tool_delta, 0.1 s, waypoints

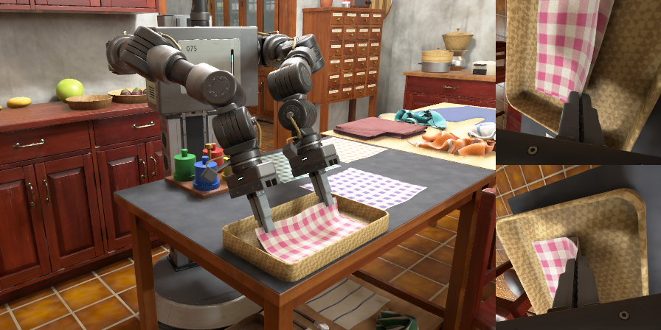R 34 373 771, 30 89 -33, -59 45 67, 2. L 176 372 896, 30 89 -34, -59 45 67, 2. Base. Camera 418, 0 30 95, 100 1 0

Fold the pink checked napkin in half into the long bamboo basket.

R500513505498500500502 L500513505498500500501 B501500499
